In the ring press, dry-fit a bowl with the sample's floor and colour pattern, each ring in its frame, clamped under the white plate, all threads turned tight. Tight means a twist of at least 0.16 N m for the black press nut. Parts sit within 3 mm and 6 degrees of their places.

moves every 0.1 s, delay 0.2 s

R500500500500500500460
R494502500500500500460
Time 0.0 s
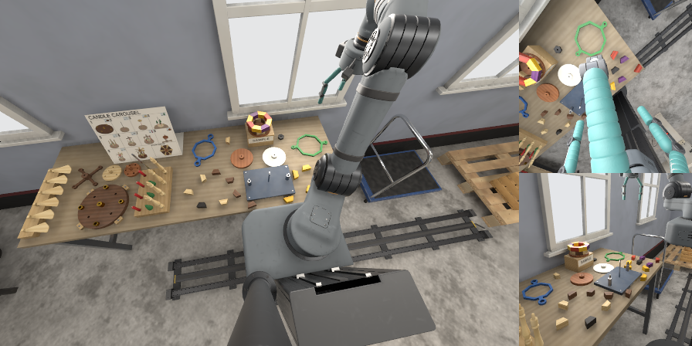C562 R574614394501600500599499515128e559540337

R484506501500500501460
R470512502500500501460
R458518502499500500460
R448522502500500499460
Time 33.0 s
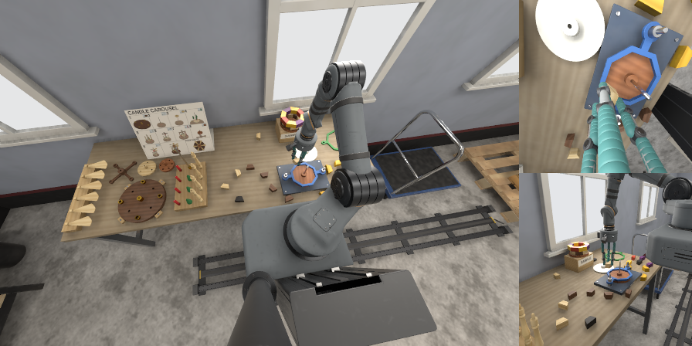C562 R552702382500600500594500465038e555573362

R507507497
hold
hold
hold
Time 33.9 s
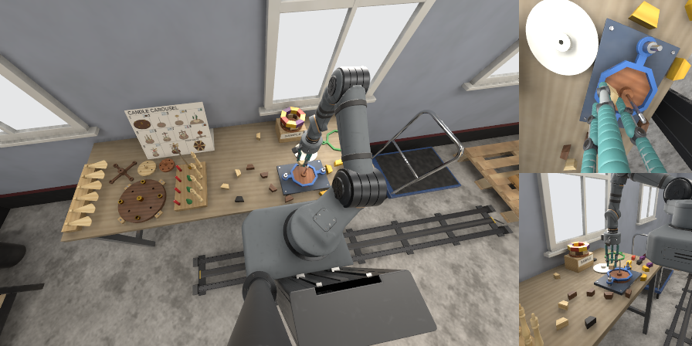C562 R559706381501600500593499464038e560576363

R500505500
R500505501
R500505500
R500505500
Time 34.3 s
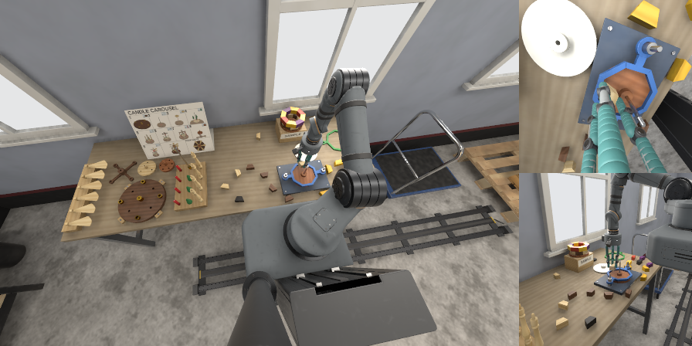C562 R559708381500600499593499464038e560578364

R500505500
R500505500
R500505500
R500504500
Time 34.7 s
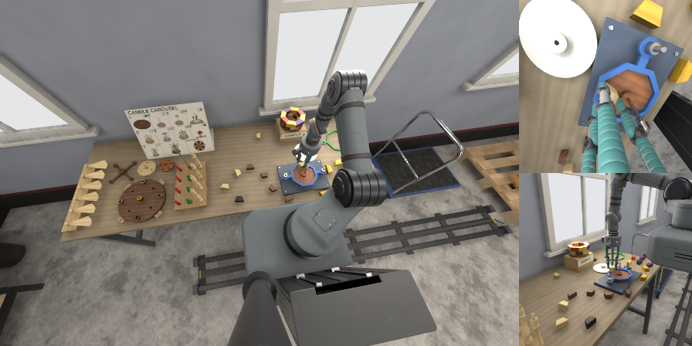C562 R559710381500600500593499464038e560580365

R500504500
R499504501
R499504501
R500504501
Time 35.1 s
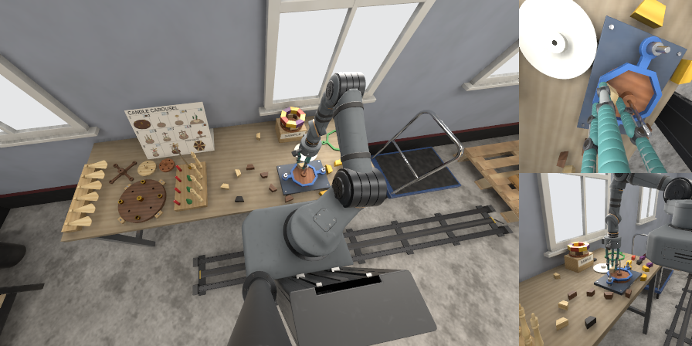C562 R559712381500600499593499464038e560582366

R500504501
R500503500
R500502500
hold
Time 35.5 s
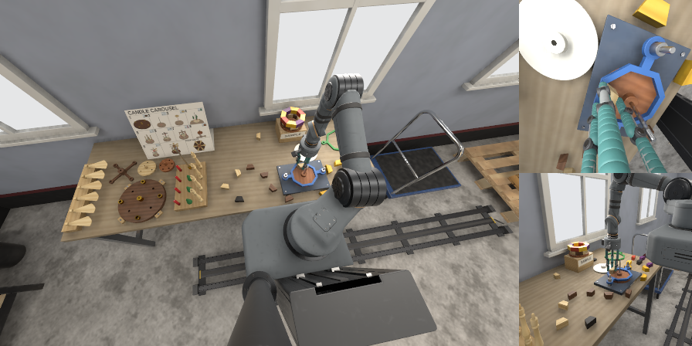C562 R559714381500600500593499464038e560584366

hold
R500500500
hold
hold
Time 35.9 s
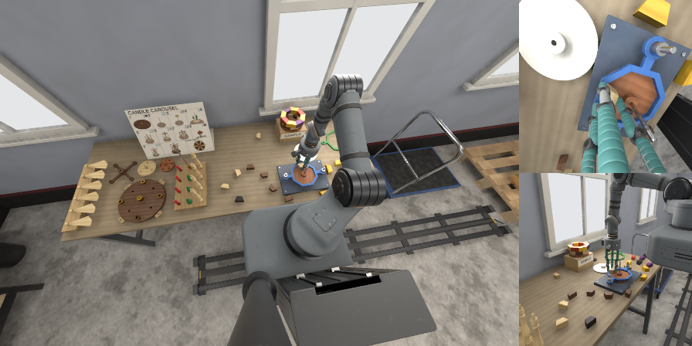C562 R559714382501600500593499464038e560584367

hold
R500500500500500500510
R500500500500500500509
hold
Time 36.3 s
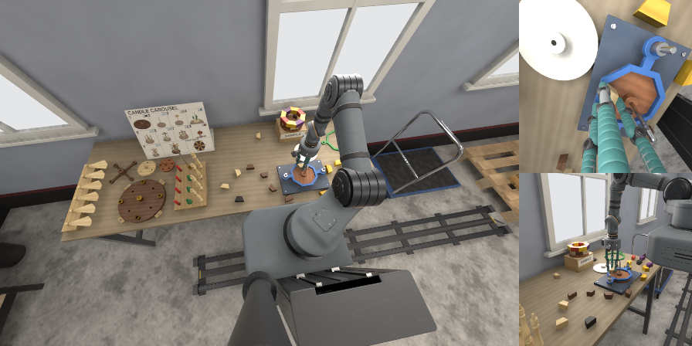C562 R559714381500600500593499464038e560584366

hold
R500498500
R499491500
R495485499500500500503
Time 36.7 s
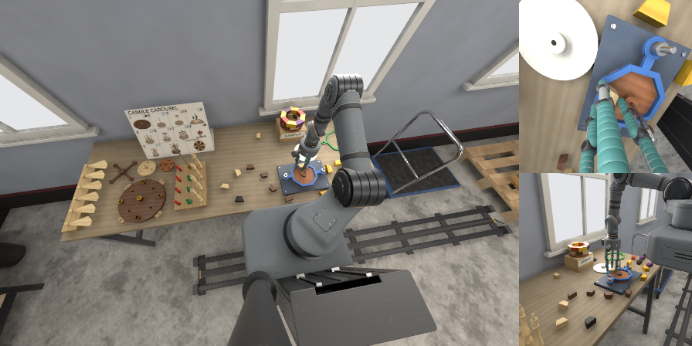C562 R559714381500600500593499464047e560584366

R484484497
R471487494
R457491492500499500500
R446495491
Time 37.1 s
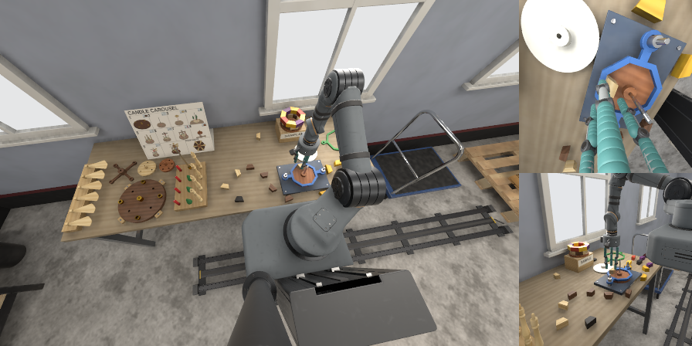C562 R554708381500600500593500464047e557579365

R441499489500499500500
R440503489500498500500
R441508489
R445511490
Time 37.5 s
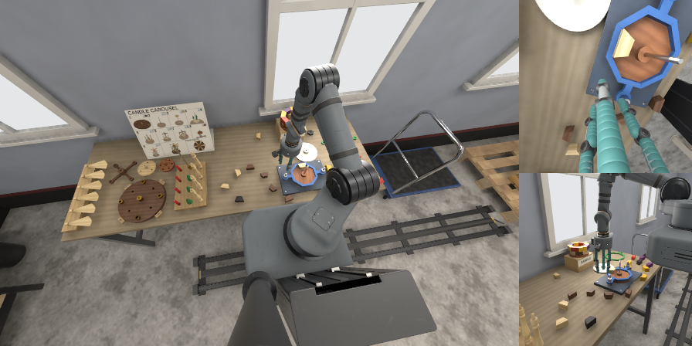C562 R531707376500600500594500466050e539576364

R454514491500499500500
R465516493
R479517496
R489514498
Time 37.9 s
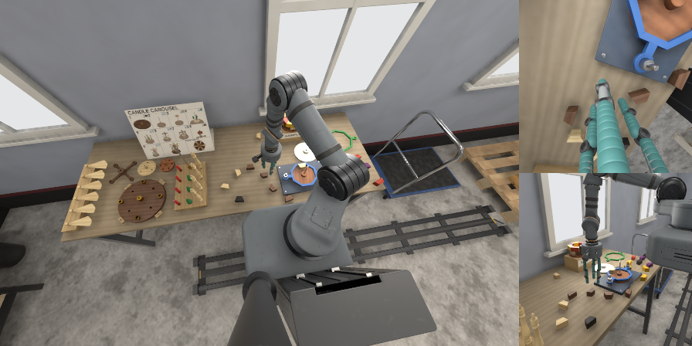C562 R509712372501600500595499468050e518580362

R496508499
hold
hold
hold
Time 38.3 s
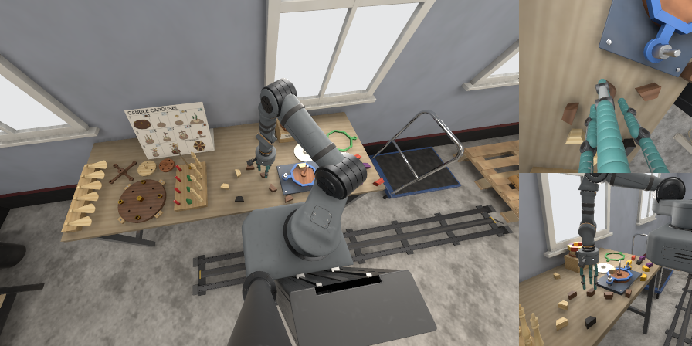C562 R504717372501600500595499468050e511585362

hold
R498508499
R496515499
R497515500
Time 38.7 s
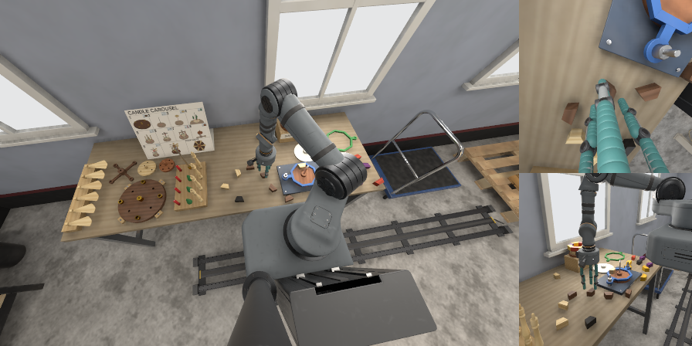C562 R504717372500600500595500468050e511585362

R499511500500500501460
R500505500500500501460
R500501500500501500460
R500500500500500500460
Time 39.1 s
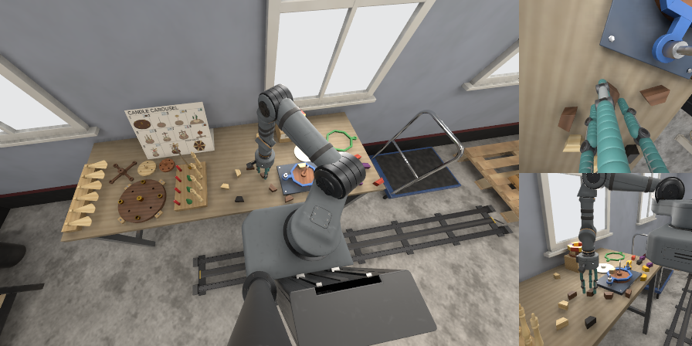C562 R503723371500600500595500468046e509591363

R500500500500500500490
R500500500500500500490
R500500500500500500490
hold
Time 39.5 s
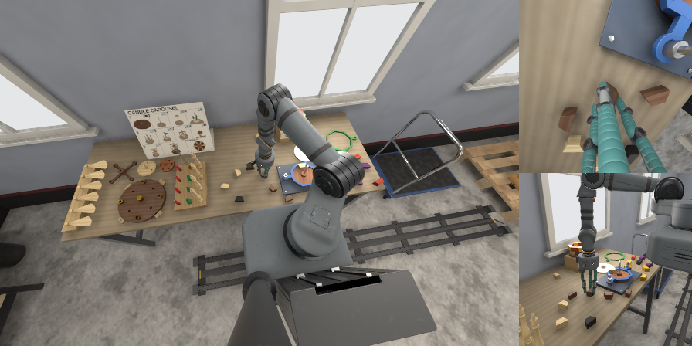C562 R503723371500600500594500467038e509591364

R500498500
R501490500500499500500
R502481500500498500500e516486485
R507474500500494500500
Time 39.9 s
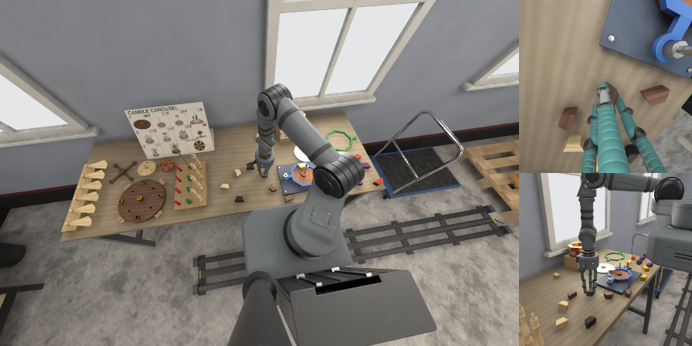C562 R503722371500600500595500467038e509591364

R514471500500490500500
R522473502499488500500
R528477503499485500500
R537480504499481500500
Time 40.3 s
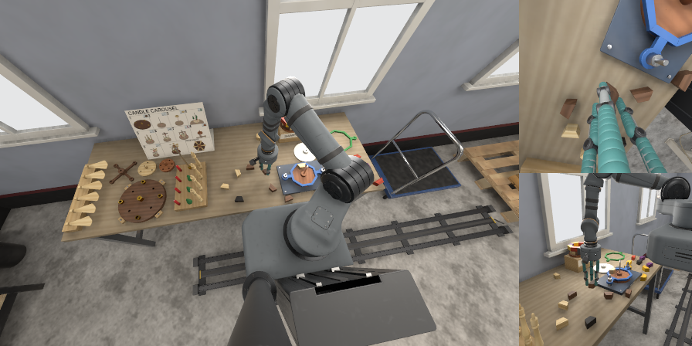C562 R507711372500600501598500478038e515582359

R545483504500477500500
R551488505500475500500
R554494505500474500500
R552500505499477499500
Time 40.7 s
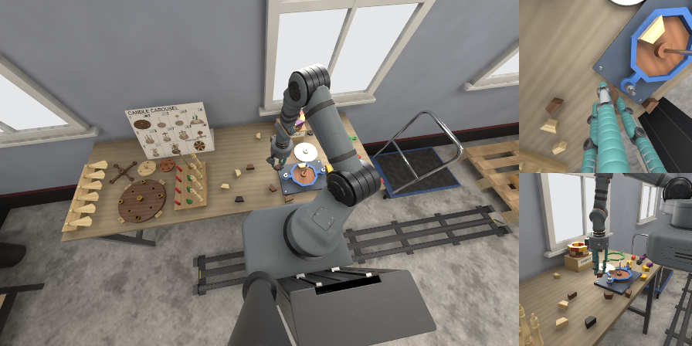C562 R522703373500600500600500504038e530573358

R547505504500482499500
R533510503500488500500
R519512502500494500500e516511503
R508508501e506507501
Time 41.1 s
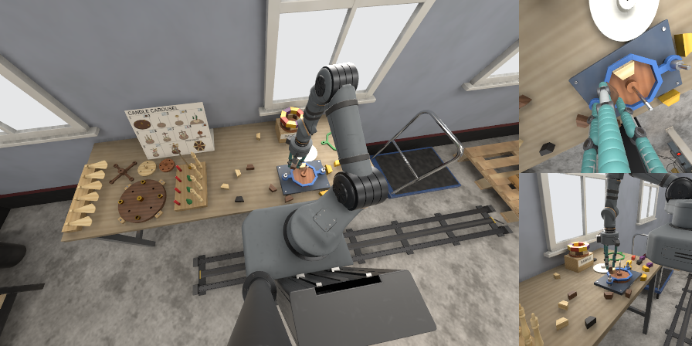C562 R546703375500600500593500538038e548572359

R502502500e501501500
Re500500498
hold
hold
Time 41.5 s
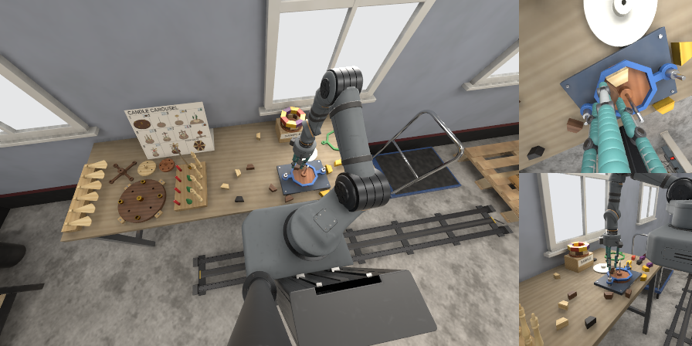C562 R550705375500600500591500541038e553575360

R500501500
R501501499
R501502497
R501504497
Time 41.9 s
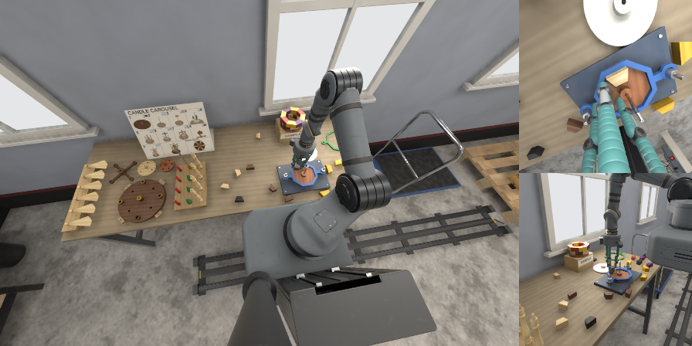C562 R550706375500600500591500541038e553575360

R500505499
R500505500
R500505500
R500506500
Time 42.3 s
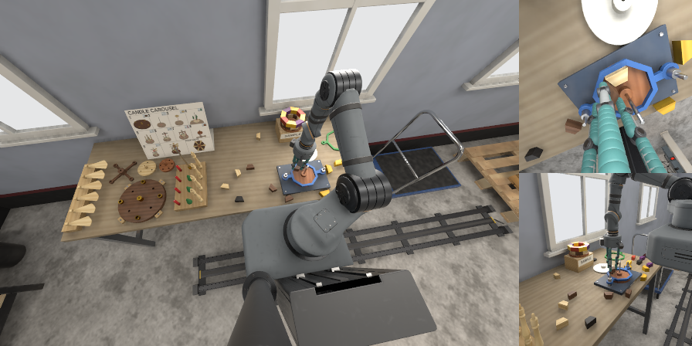C562 R550707374500600500591500541038e553577360

R500506500
R500505500
R500505500
R500504500
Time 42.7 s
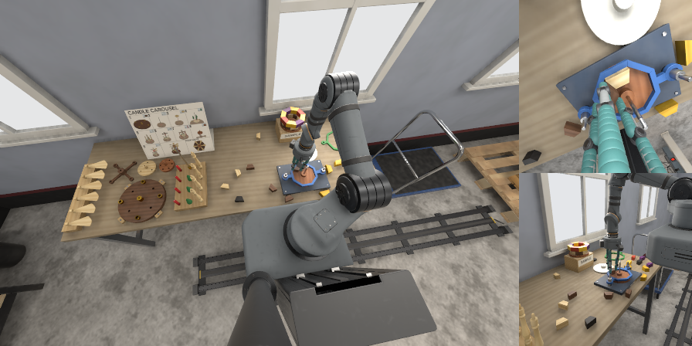C562 R550710374500600500591500541038e553579361

R499504500
R499504501
R499504501
R500504502
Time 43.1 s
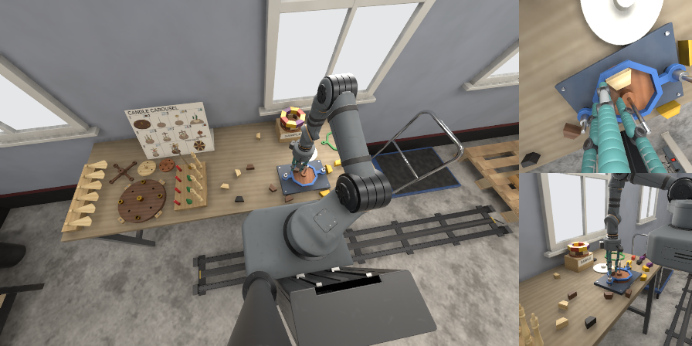C562 R550712374500600500591500541038e553581362

R500505503
R500504502
R500503500
hold
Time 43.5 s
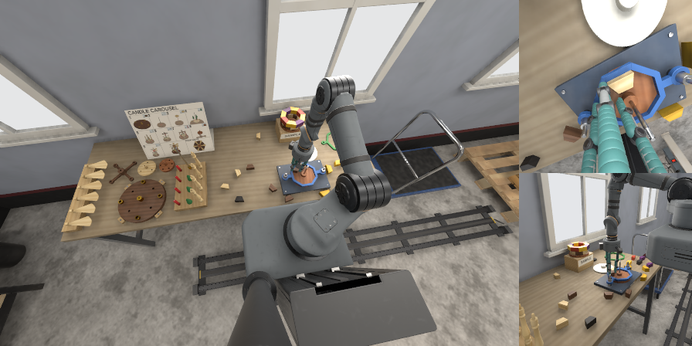C562 R549714375500600500591500541038e552583363

hold
R500501500500500500510
R500501500500500500509
hold
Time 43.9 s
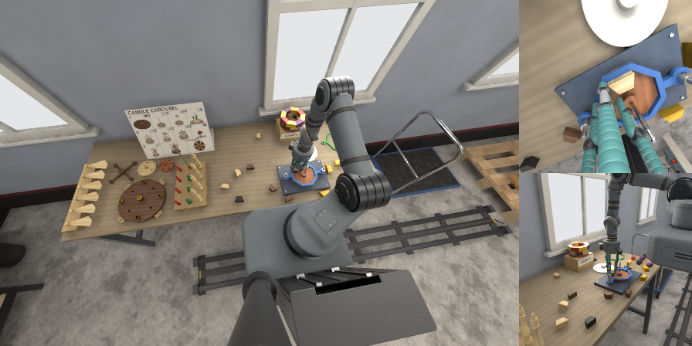C562 R549714375500600500591500541038e552583363

hold
R500499500
R499492500
R498485500e501488490
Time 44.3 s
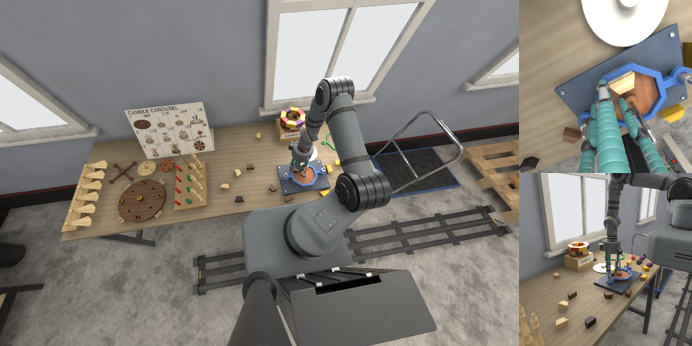C562 R549715375500600500591500541047e552583363

R491483499500502500500e495486489
R482484499500505500503e486486494
R469487499500509500500e476489495
R458489500500512500500e467490496
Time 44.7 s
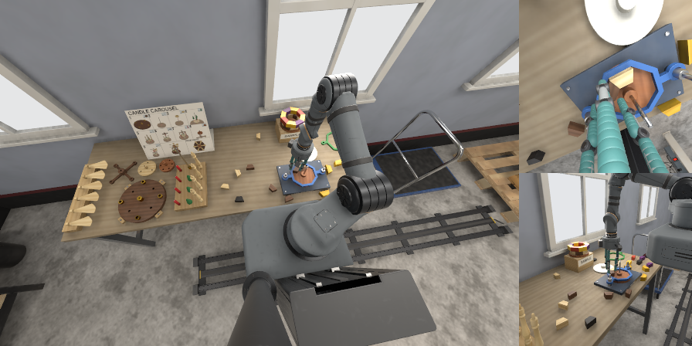C562 R548710375500600500592500540047e551579360

R449492498500516499500
R444495497499521500500e457498495
R440497498499524500500e457503493
R439499498500526500500
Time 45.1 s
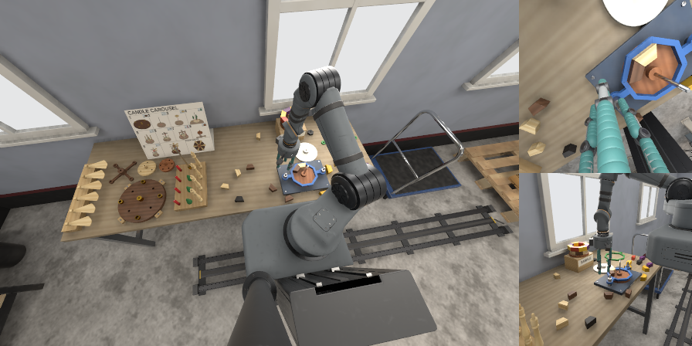C562 R527704375500600500598499519050e537574358

R439502498501526500500
R440505497500526501500
R440507498500526501500
R441508498500525500500
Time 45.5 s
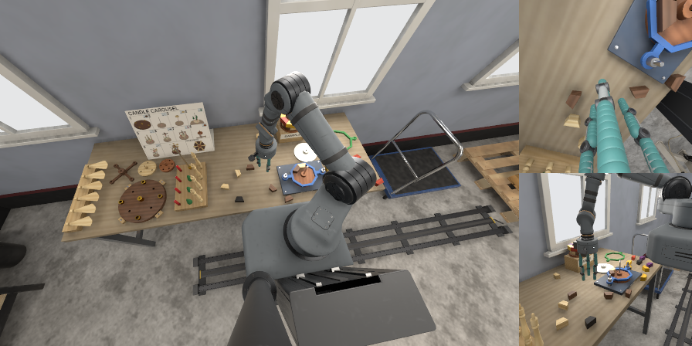C562 R501705374501600500598499480050e518577356

R445510498500521500500
R451513499501517501500
R460515499501513501500
R469516499500509501500
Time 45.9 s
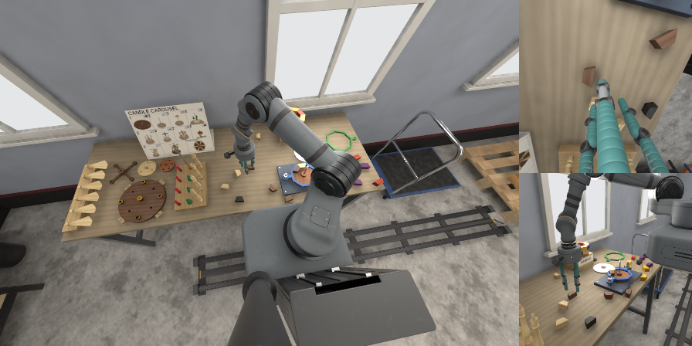C562 R476709373501600499586499448050e499583354

R479516500501506501500
R488515500501503501500
R495509500
hold
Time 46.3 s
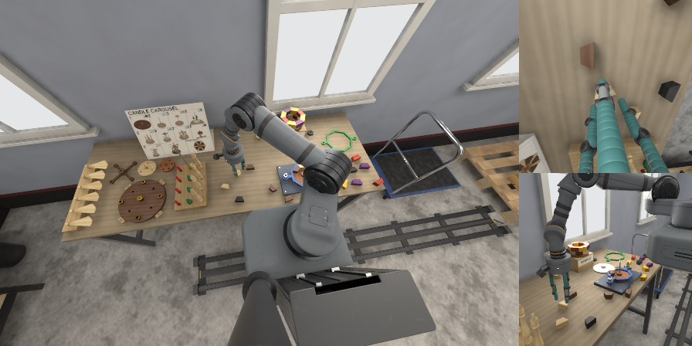C562 R464716373501600500578500438050e489591354

hold
R501500500500500500500
hold
R499503499
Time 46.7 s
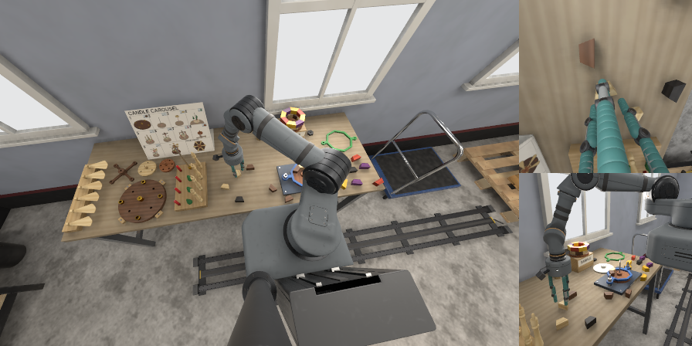C562 R463717373500600500578500437050e488594354

R499510498
R499514498
R499513499
R499509499500500500460
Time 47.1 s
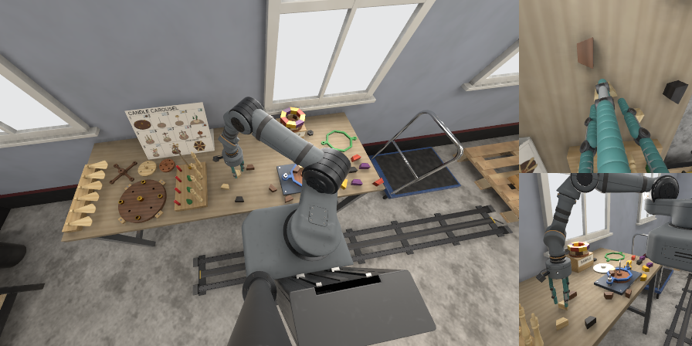C562 R463720372500600500578500437050e487595354

R500504500500500500460
R501501500500500500460
R500500500500500500460
R500500499500500500490
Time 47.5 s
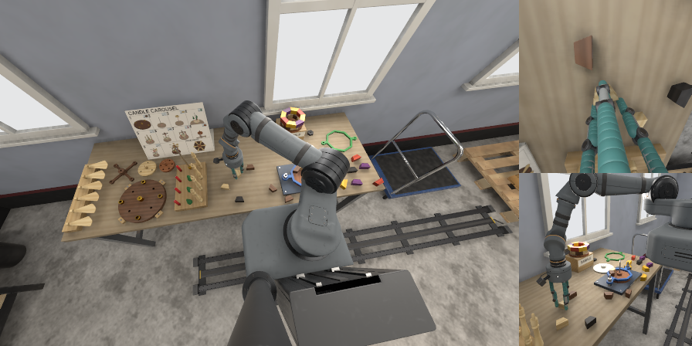C562 R462723372500600500578500437044e486599354

R500500500500500500490
R500500500500500500490
hold
R500496500
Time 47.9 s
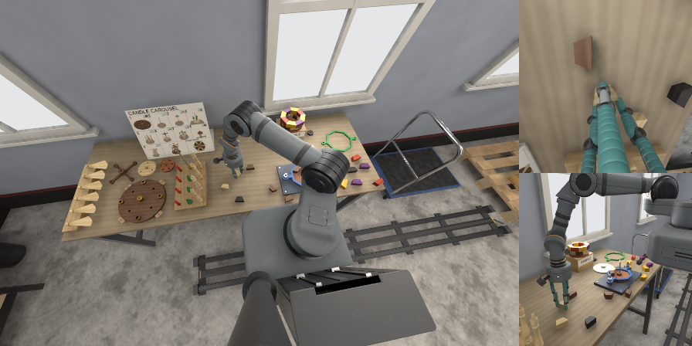C562 R462723372500600500578500437038e486599354

R501488500
R505480499
R510477499500501500500e513479496
R517477499500502500500
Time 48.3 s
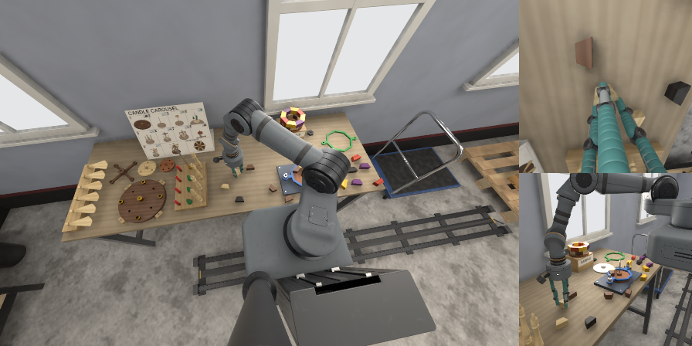C562 R463720372500600500578500437038e487597354

R525477498
R532478498499502500500
R539479497499503500500
R545480496499504499500
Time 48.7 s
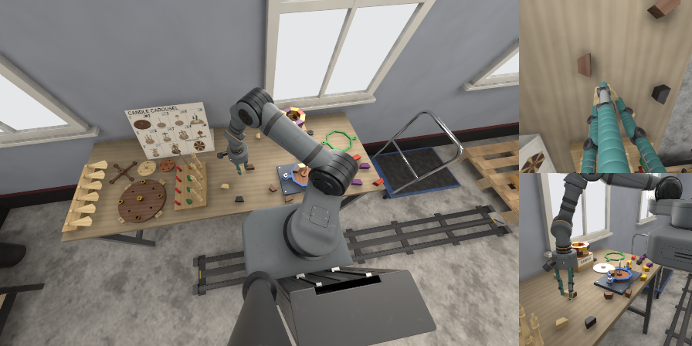C562 R472709371500600501577501436038e494586352

R552482496500504499500
R556485496500504499500
R558487495499504499500
R559490495499505499500
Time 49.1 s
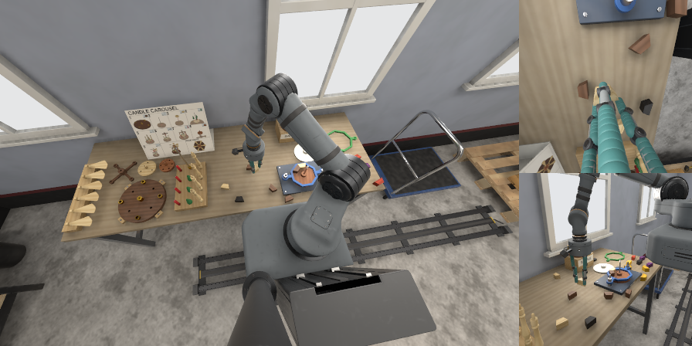C562 R493701369500600501573501431038e508575351

R559493496499505500500e546488498
R557496495500504500500
R555498495500504499500
R550502496500504499500
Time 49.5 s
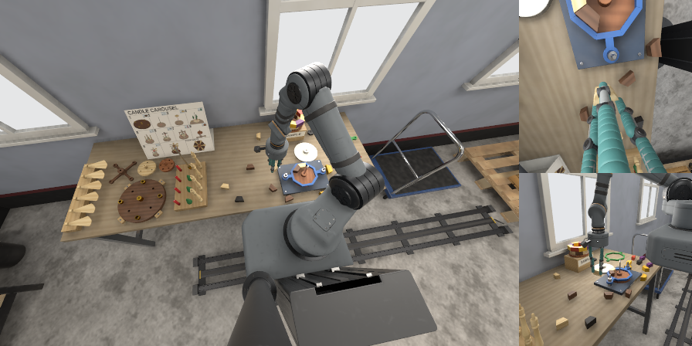C562 R518696367499600500568501427038e527567350

R544507497
R536510497499502499500
R529512497
R520514499500501500500
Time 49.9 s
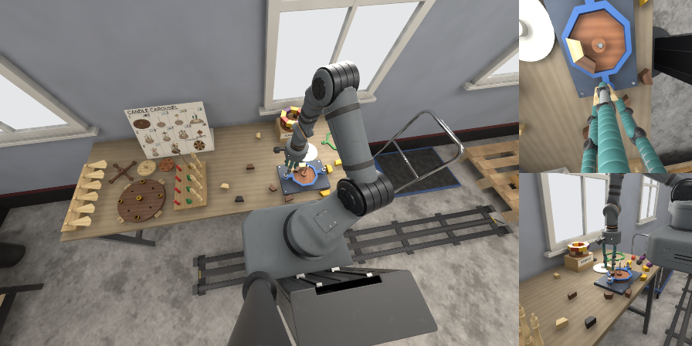C562 R539698365500600500565500424038e543567351

R512515500
R506513500
R502507500
hold
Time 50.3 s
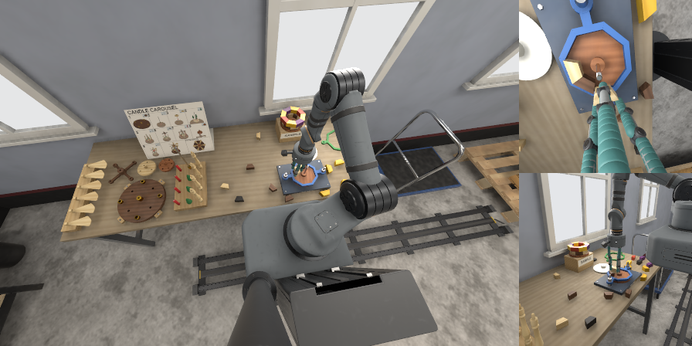C562 R547704365500600499564500423038e550572353

hold
hold
R501501500
R502503499
R502505499
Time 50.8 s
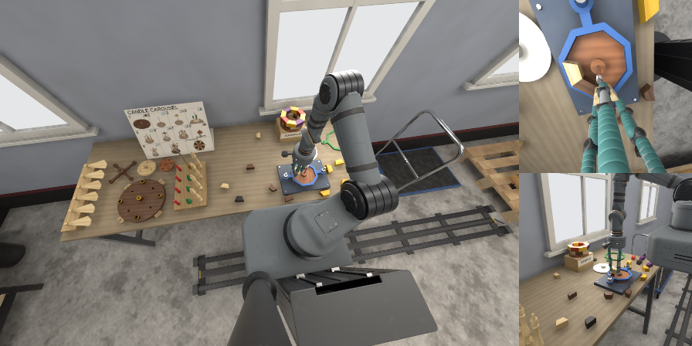C562 R547705365500600500564500423038e551573354

R501505500
R500505500
R500505500
R500505500
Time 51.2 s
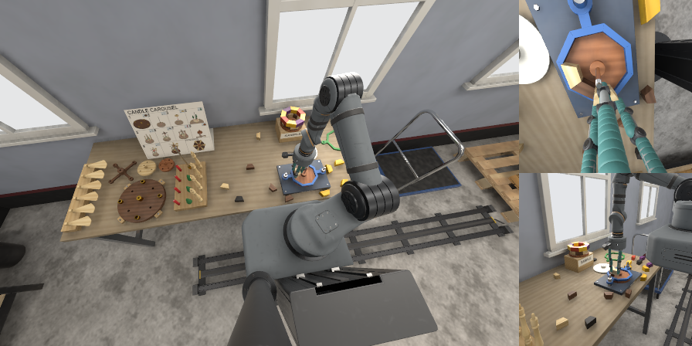C562 R548707364500600500564500423038e551575354

R500506500
R500506500
R500505500
R500504499
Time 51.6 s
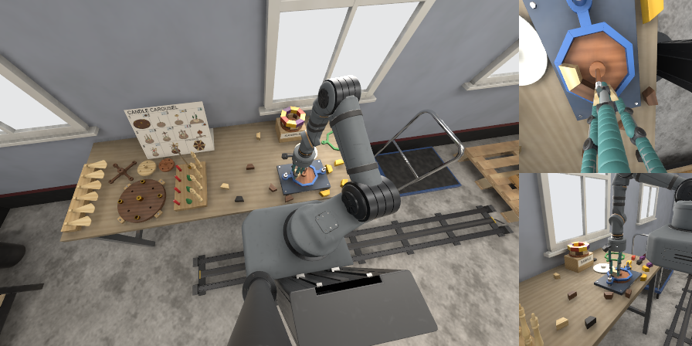C562 R548710364500600500564500423038e551578354

R499504499
R499504500
R499504501
R498504502
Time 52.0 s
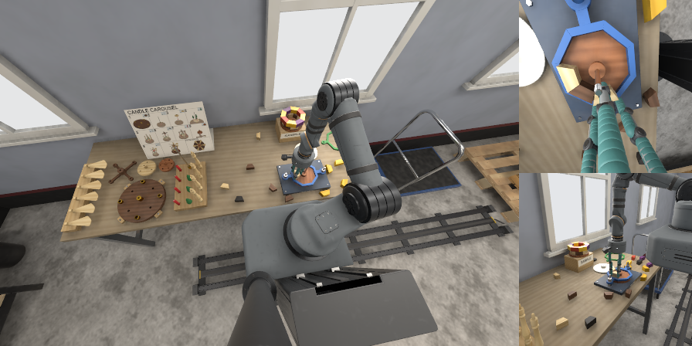C562 R548711364500600500564500423038e551580354

R498504501
R499504501
R500503501
R500502500
